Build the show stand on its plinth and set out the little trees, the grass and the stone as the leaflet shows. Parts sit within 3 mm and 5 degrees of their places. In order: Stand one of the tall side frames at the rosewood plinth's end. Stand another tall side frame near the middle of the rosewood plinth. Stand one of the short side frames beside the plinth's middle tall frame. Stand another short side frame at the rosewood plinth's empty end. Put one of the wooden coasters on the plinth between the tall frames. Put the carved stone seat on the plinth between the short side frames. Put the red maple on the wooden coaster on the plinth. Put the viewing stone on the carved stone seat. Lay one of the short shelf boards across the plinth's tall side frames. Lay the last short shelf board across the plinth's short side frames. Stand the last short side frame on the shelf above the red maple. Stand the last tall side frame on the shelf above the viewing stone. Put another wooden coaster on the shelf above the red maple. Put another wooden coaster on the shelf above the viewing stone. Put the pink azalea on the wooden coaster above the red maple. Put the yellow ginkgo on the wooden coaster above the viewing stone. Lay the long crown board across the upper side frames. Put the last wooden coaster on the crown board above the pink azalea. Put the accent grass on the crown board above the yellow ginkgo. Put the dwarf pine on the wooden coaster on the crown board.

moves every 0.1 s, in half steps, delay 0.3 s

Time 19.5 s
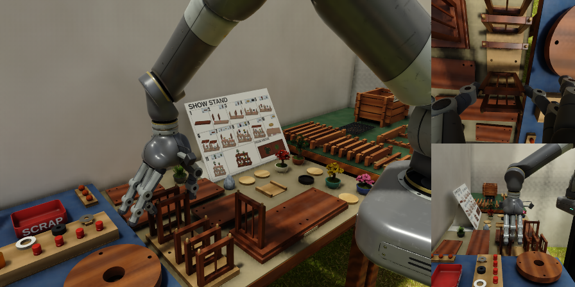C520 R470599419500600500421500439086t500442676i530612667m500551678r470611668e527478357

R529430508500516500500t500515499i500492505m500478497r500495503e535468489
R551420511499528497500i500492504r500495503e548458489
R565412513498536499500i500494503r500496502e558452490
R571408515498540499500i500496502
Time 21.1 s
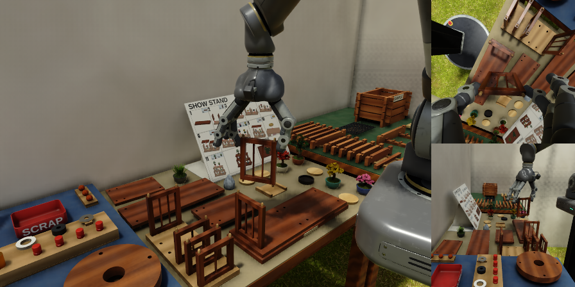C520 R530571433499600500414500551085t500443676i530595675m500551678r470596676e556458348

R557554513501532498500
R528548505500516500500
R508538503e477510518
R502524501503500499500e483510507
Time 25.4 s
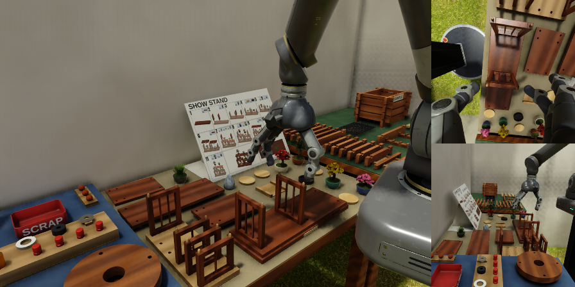C520 R541583430499600501424499565100t500435676i530616664m500559678r470616664e553459348

R436498434497442501500t500507501i500497502m500490500r500498502
R436498432497442501500t500503500i500501499m500502500r500501499e530490491
R436498434498442499500t500505500m500505500
R436500434498442499500t500503499
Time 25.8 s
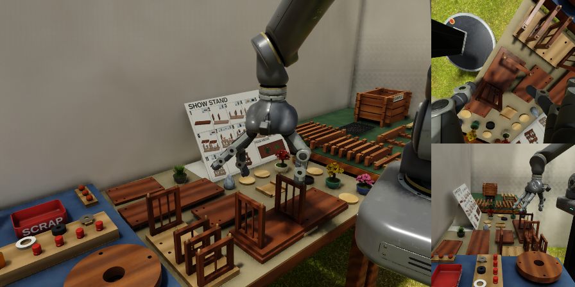C520 R526582415500600501403500526103t500431676i530623658m500557678r470624658e562457341

R436502434499442502500
R436510434499442502500e501498503
R438520435497444501500e484508499
R443542443497452501500
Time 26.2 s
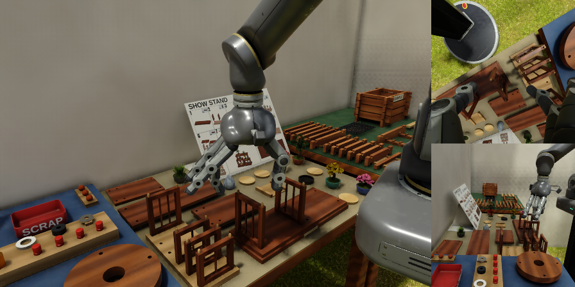C520 R512582400500600500402500481102t500436676i530625657m500561678r470625657e566455341

R456558456499462502500
R470552471499474502500
R481538481499482502500
R492524491
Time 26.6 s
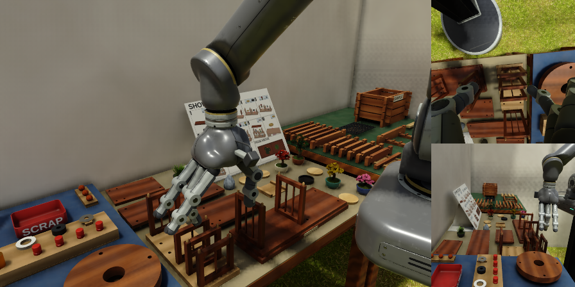C520 R500591387501600500416501446102t500436676i530625657m500562678r470625657e559459339

R498516499
R501510503
R502506501
hold
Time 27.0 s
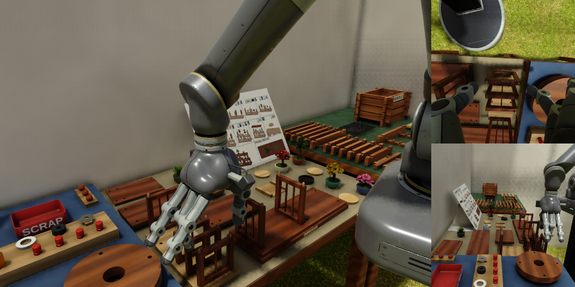C520 R497597384500600500421500439102t500436676i530625657m500562678r470625657e554462339

hold
hold
R499514502
R500528500
R499538502e471520492
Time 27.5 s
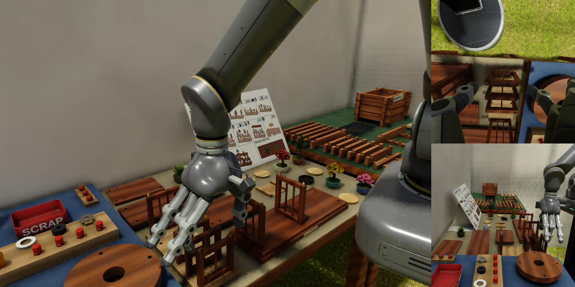C520 R497598384500600500420500440102t500436676i530625657m500562678r470625657e554462339

R500538500
R500530500
R500518500
hold
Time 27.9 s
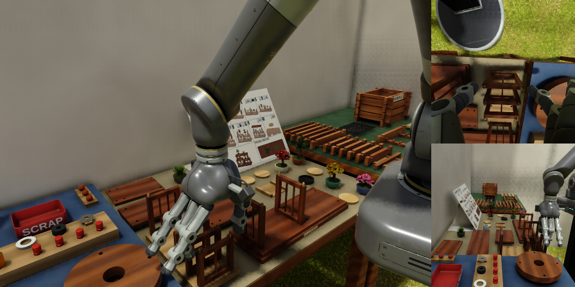C520 R497604385500600500420500440102t500436676i530625657m500562678r470625657e548466338

hold
hold
hold
Rt500506500m500496500
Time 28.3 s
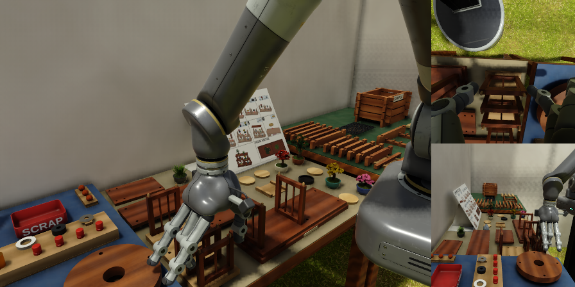C520 R497608384500600500420500440102t500436676i530625657m500562678r470625657e547467338

Rt500507500m500490500
Rt500506500m500490500
Rt500502500m500495500
Rt500497500m500499500
Rt500507500i500497503m500485499r500497503
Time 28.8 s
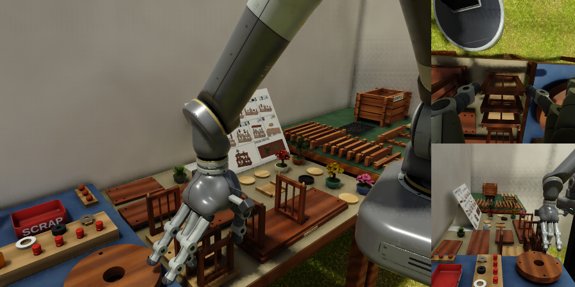C520 R497608384500600500420500440090t500441676i530625657m500555678r470625657e547467338

Rt500518499i500493506m500470495r500493506
Rt500526497m500460491r500493506
Rt500523498i500492506m500465493r500492506
Rt500524498i500492506m500466494r500492506
R500494500t500520498i500492506m500471495r500492506
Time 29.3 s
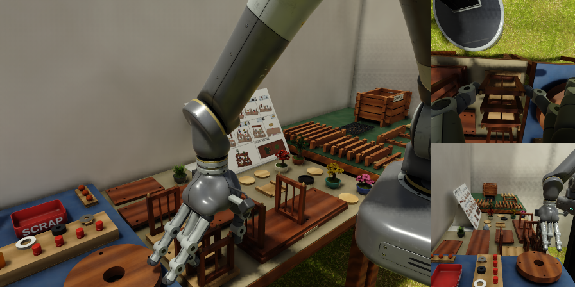C520 R497608384500600500420500440086t500441676i530621661m500551678r470621660e547467338

R500482500t500518499i500492505m500474496r500492505
R501468503500498500500t500516499i500492505m500476497r500492505
R506450506500494500500t500515499i500492505m500478497r500492505
R513430513500490500500t500514500i500492505m500479498r500492505e553464511
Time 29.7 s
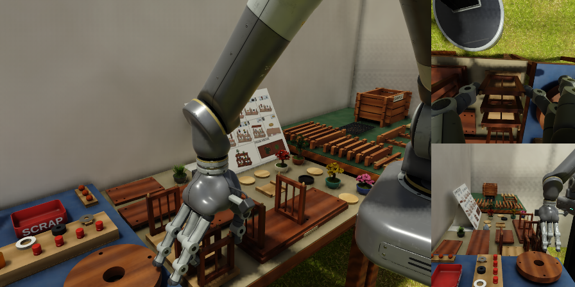C520 R497607384500600500420500440086t500442676i530612667m500551678r470612667e548466339

R524410523501482498500i500493504r500492504
R532400530501474498500i500496502r500495502
R532410532501474498500
R527428528501478498500t500515499i500498501m500478497r500496501e572468549
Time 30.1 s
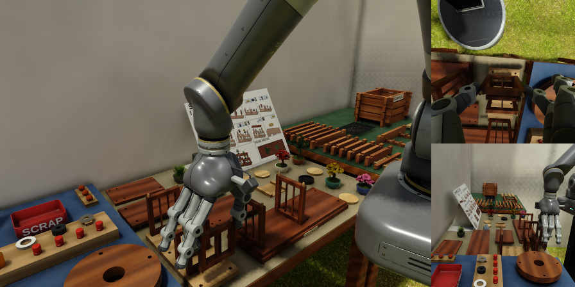C520 R499594387499600500424499435086t500442676i530602673m500551678r470602673e560457343

R520436522501482498500e564476547
R519448519501484498500
R519468519501486498500
R518486515501488496500i500499500m500476497e528490547
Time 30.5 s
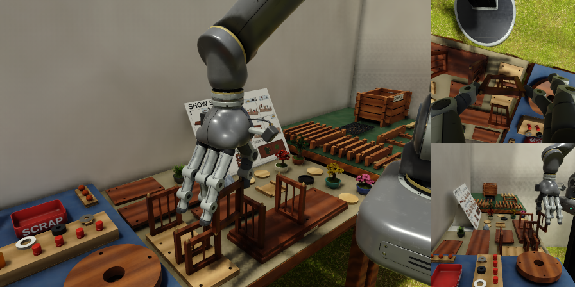C520 R505576393499600500437499422086t500442676i530599675m500551678r470596675e578448356

R520496511499488496500t500521498m500467494r500501500e532492580
R516490514501488498500t500527497m500458490e546494608
R515484520501488503500t500528497i500498500e547500592
R513484517499486502500m500458490e538504557
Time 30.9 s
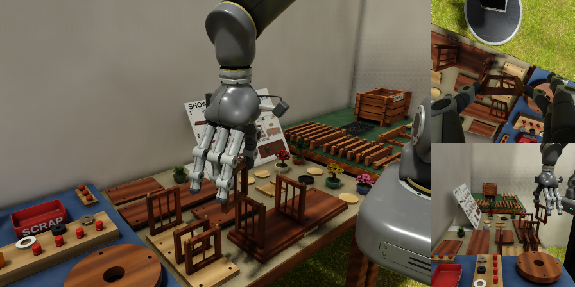C520 R509570396500600500446500416086t500442676i530597676m500552678r470594676e587446370

R515488511500486500500r500499500
R515490513501488498500
R527492526501480498500e530504525
R549496548500460500500e551506530
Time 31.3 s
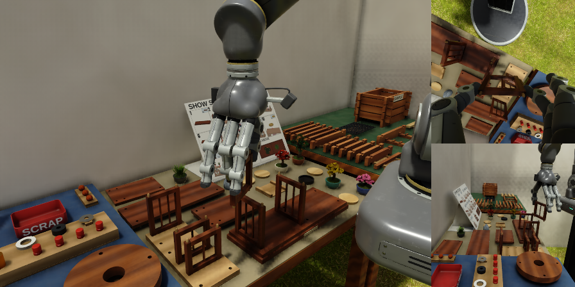C520 R512567400500600500455499411085t500443676i530595676m500551678r470596676e597446387

R565498564500448500500e564508528
R568500567500446500500e560510516
R562500561501448498500e547506497
R563500559501448498500e535500478
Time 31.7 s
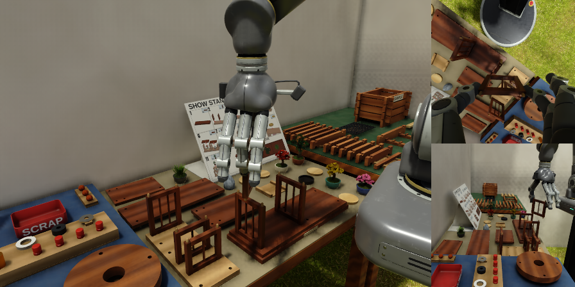C520 R520565408499600500477499403085t500443676i530595676m500551678r470594676e607448393

R564500561501446498500e525498468
R568504567503444499500e518498470
R571510570503442499500e515498475
R561524558501452498500e497496489
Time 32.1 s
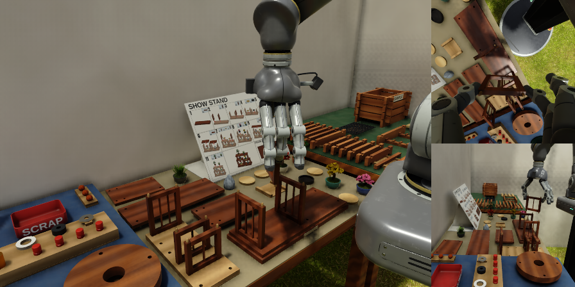C520 R535565422499600499518499402085t500443676i530595676m500551678r470594676e617449391

R539546541501468498500e489500515
R523562527503478499500e486504535
R515562518503486499500e483506539
R510556508500494500500e478504533
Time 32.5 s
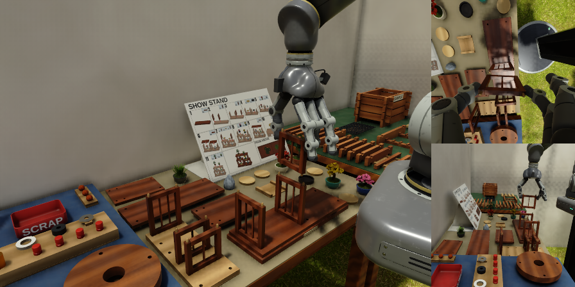C520 R549569435500600499554500416085t500443676i530595676m500551678r470595676e619449390

R503554503500496500500e471504530
R501556503e470504532
R501554503e468504532
R501548503e466504526
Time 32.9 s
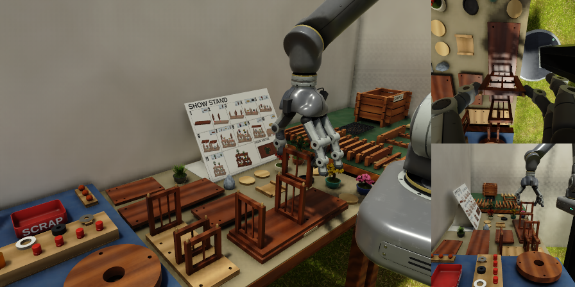C520 R552582438500600499561499421085t500443676i530595676m500551678r470595676e614450398

R500542500502500501500e466502520
R501530498e471502511
R500518500e479500506
R500510500e487500502
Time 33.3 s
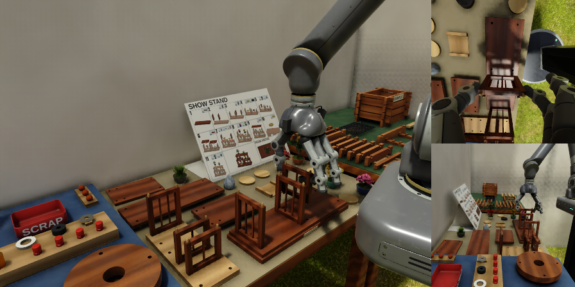C520 R552594439500600499562499422085t500443676i530595676m500551678r470595676e607451405

R500506500e492500499
R500502500
hold
hold
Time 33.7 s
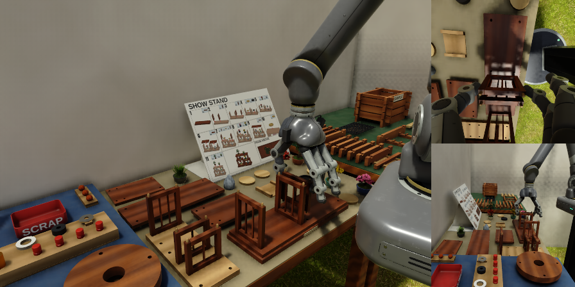C520 R552598439500600500562500422085t500443676i530595676m500551678r470595676e604452406

R505512504e487502506
R508522507e478502509
R506516506e485502506
R504504501e496500501
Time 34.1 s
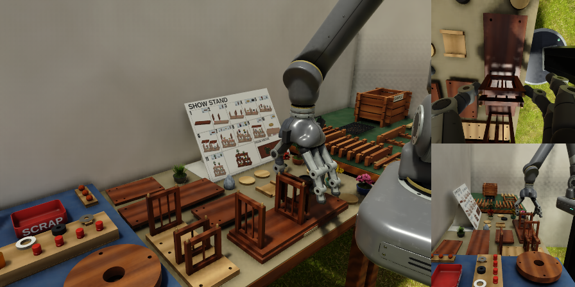C520 R553599439500600500562500422085t500443676i530595676m500551678r470595676e603452407

R503498499500502500500e499498497
hold
hold
R500500500
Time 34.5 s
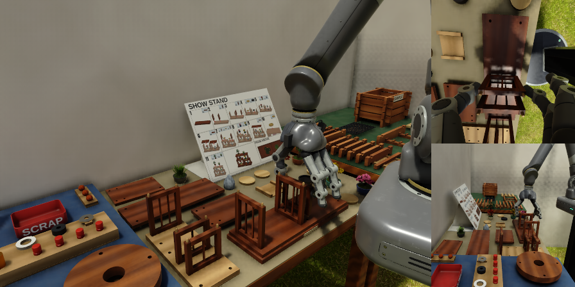C520 R554601440500600500562500421085t500443676i530595676m500551678r470595676e601452407

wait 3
R499498502
hold
R500500500
hold
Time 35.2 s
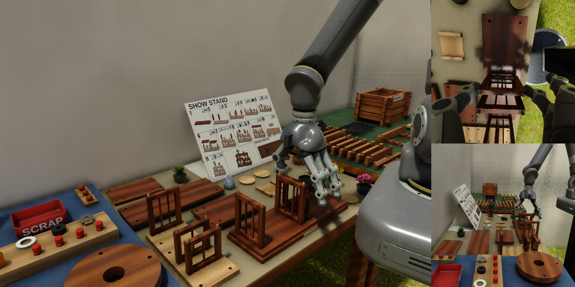C520 R553601440500600500562500421085t500443676i530595676m500551678r470595676e601452407

hold
R500508500e500510500
R500520500e500522500
R500524500e499526497
R500516500e499518497
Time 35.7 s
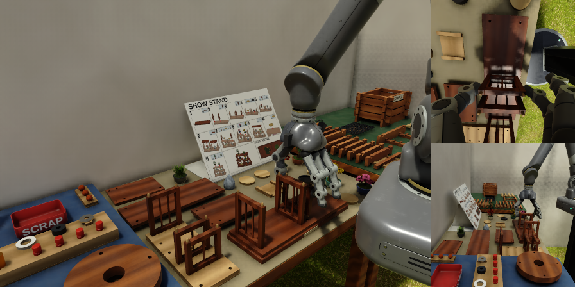C520 R553602440500600500562500421085t500443676i530595676m500551678r470595676e601453408

hold
hold
hold
hold
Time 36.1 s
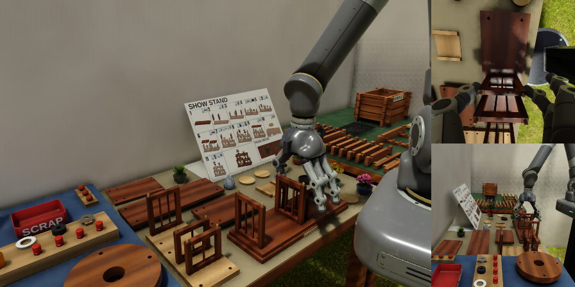C520 R553606440500600499562500421085t500443676i530595676m500551678r470595676e601456407

Rt500520498m500470495
Rt500506500m500491500
Rt500499500m500501500
Rt500498500m500502500
R500500500t500498500
hold
Rt500498500i500502499m500501500r500502499
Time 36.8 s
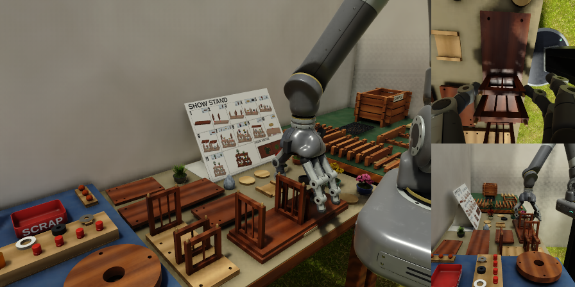C520 R553606440500600499562500421089t500441676i530595676m500553678r470595676e601456407

hold
R500496500
R500482500t500500501i500503499m500501500r500503499
R500470500t500498500i500515492m500508500r500515492e518492477
R500464500i500520489r500520489e527492477
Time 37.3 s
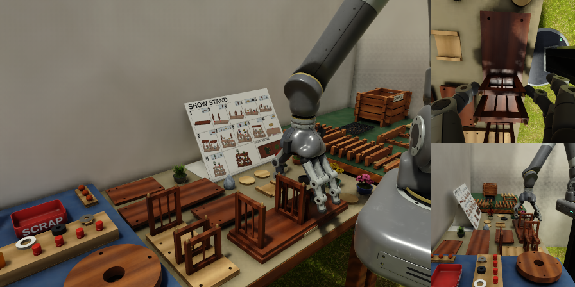C520 R553605440500600499562500421092t500439676i530596675m500554678r470596675e601456407

R500462500i500519488m500506500e532496481
R500462500i500514490r500513490e539500486
R500464500i500509493r500510492e539502490
R502468501t500500499i500506495e536504493
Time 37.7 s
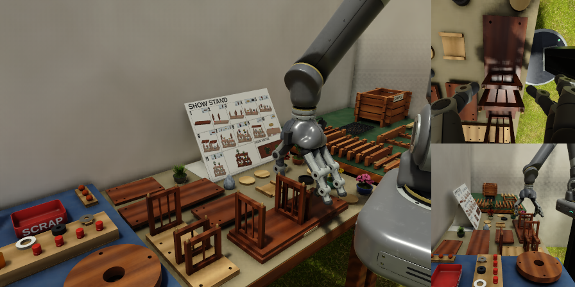C520 R553598440500600500562500421101t500437676i530615665m500561678r470614666e606454401

R500478500i500503497r500505496e527504496
R500490500t500499500
Ri500503497
hold
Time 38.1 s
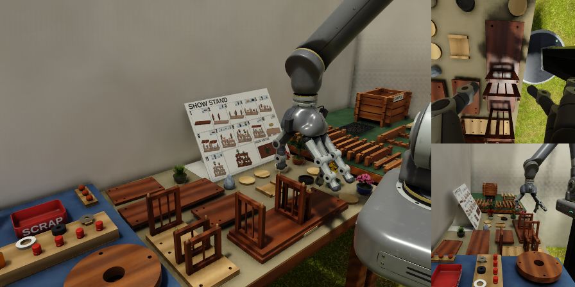C520 R554591440500600500562500421102t500437676i530623659m500562678r470624658e613454399

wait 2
R497498501500502500500i500504496
R495496503
R493492502502504501500
R491490503504508501500e499496491
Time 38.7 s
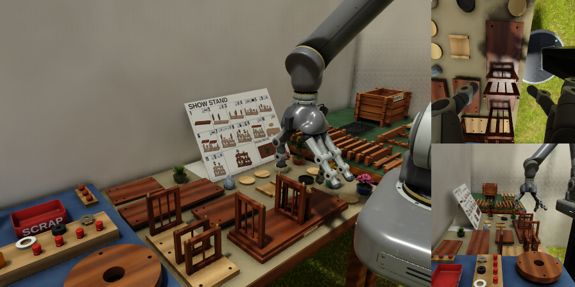C520 R553591440500600500562500421103t500436676i530622659m500562678r470624657e613454399

R488486504506510502500e499496489
R485484506506510502500e496496486
R484482505506512502500e493496483
R479480506506514502500e493494483
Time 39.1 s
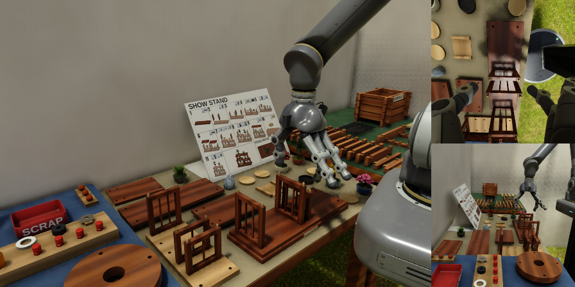C520 R552589441499600502558502418103t500435676i530622659m500562678r470624657e613454397

R477476505508516503500e490494480
R475476504508516503500
R472476503507518504500
R470474502507520504500
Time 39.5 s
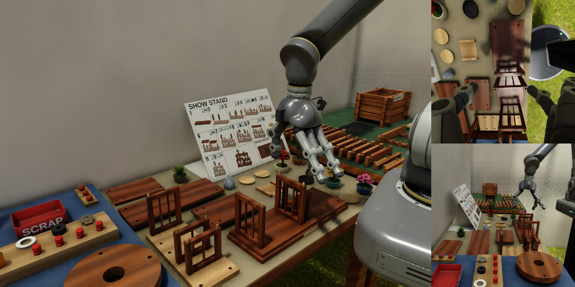C520 R547584442498600506549506413103t500435676i530622659m500562678r470624657e611452393

R468474500508522503500
R467476497507522504500e480494472
R464478494509522505500e478494471
R465480492507524504500e477494475
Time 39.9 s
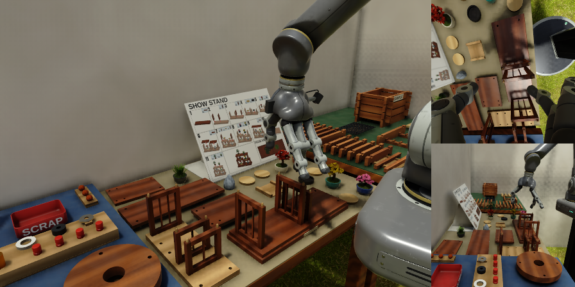C520 R541579443497599513536513407103t500435676i530622659m500562678r470624657e608451388

R461482489507524504500e474496477
R460484489506524506500e472496478
R459488484504524506500e469496479
R458492480503524505500e468498483
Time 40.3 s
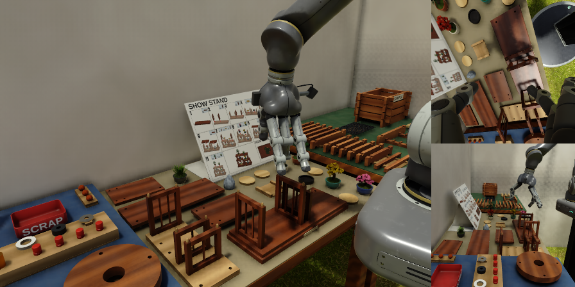C520 R533574442497598519518519403103t500435676i530622659m500562678r470624657e602450382

R457498477503524505500e467500485
R458502473503526505500e467502487
R459504471501526504500e466502489
R458508469500524506500e465502490
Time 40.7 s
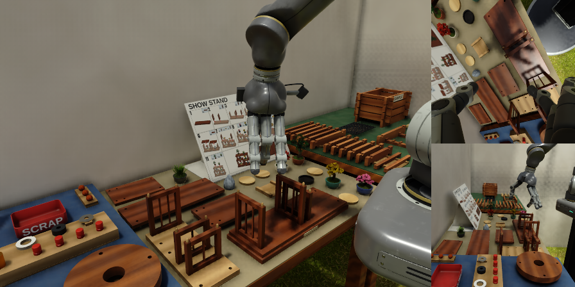C520 R524571438497597523498523403103t500435676i530622659m500562678r470624657e595449378

R460514468498524506500e466502495
R461516466496524505500
R459520459494528506500
R462522458494526504500e467506504
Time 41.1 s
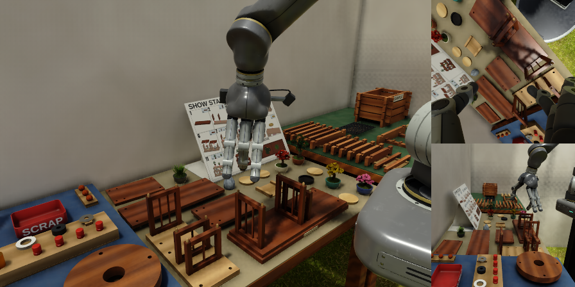C520 R515573431498597524478523405103t500435676i530622659m500562678r470624657e587450376

R465522459494524504500e470506507
R469522460494524504500e472506509
R470522456492522504500e473506510
R472522457490522505500e475506511
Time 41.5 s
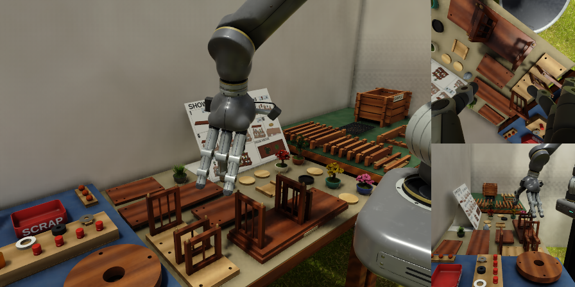C520 R506577423500598521459519411103t500435676i530622659m500562678r470624657e579451376

R474520458490520505500e477506513
R476520458491520503500e478506514
R478518459491520503500e480508515
R479516461491518503500e484508516
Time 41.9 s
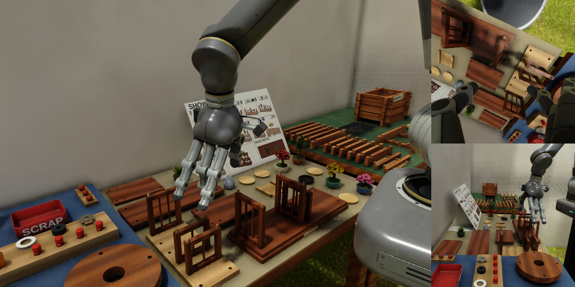C520 R500582413500599516443513419103t500435676i530622659m500562678r470624657e573453379

R482514465491516501500e484506516
R484512467491516501500e487506515
R486510468491514501500e489506513
R489508471493512502500e492504512
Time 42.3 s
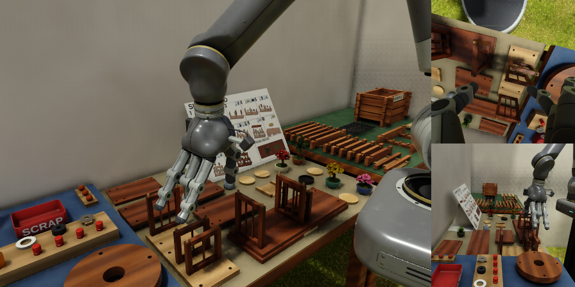C520 R495586404500600509432507427103t500435676i530622659m500562678r470624657e568454382

R489506475493510502500e492504510
R490504480494510500500e494504511
R492504485496508501500e495504509
R496502488496506501500e498502506
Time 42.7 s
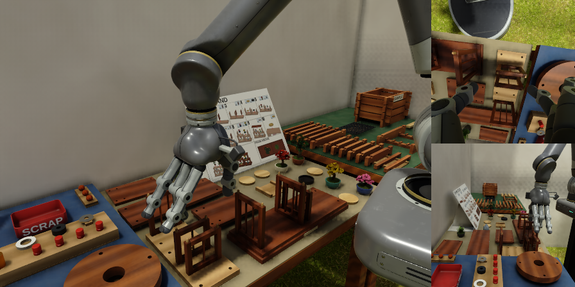C520 R492588397500600504424503435103t500435676i530622659m500562678r470624657e566456385

R497500491e499500504
R499500496
hold
R500500500
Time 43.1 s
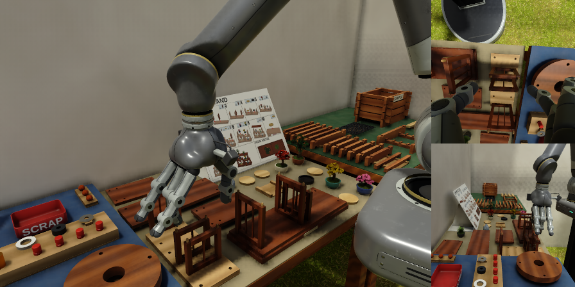C520 R490589394500600500421500439103t500435676i530622659m500562678r470624657e565456386

hold
hold
R500514500
R500532500
R500554500
